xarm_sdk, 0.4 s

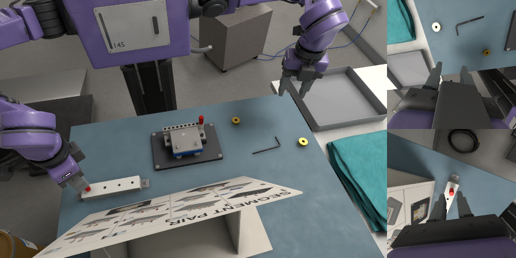R 522 -194 993, 0 0 -100, -88 -48 0, 28. L 403 399 1041, 0 0 -100, -36 -93 0, 46. Base. Camera 817 40 1537, -57 10 -81, 21 98 -2
right.set_servo_cartesian([521.8, -193.6, 992.5, -179.9, 0.0, -61.6])
right.set_gripper_position(250)
left.set_servo_cartesian([402.9, 398.8, 1040.6, 179.7, 0.1, -21.2])
left.set_gripper_position(418)
base.move(0.0, 0.0, 0.0)

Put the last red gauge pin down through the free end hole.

right.set_servo_cartesian([521.0, -193.4, 985.1, -179.9, -0.2, -61.6])
left.set_servo_cartesian([402.7, 398.8, 1040.6, 179.8, 0.1, -21.2])
